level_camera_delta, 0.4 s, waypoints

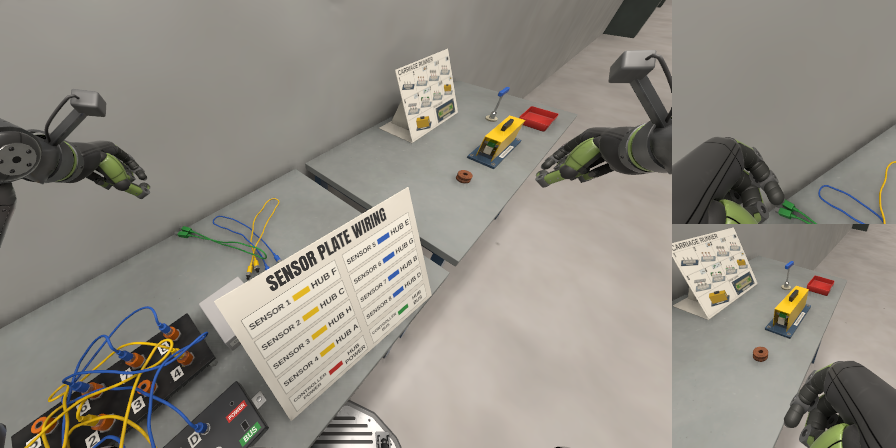R 356 278 366, -36 88 30, 64 0 77, 11, tips 18 29 107, 17 66 108, 7 44 74, -10 40 66, -21 39 59. L -362 318 384, 29 93 23, 54 4 -84, 10, tips 17 -29 107, 18 -64 108, 6 -43 74, -10 -40 66, -22 -39 60. Base. Head 0 48. Camera 620, 0 74 67, 100 0 0

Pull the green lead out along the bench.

R500500500500500500501t500500500i500500500m500500500r500500499l500500500 L496607549492542535501t500500500i500501499m500500500r500500499l500500500 B500500500 E500500
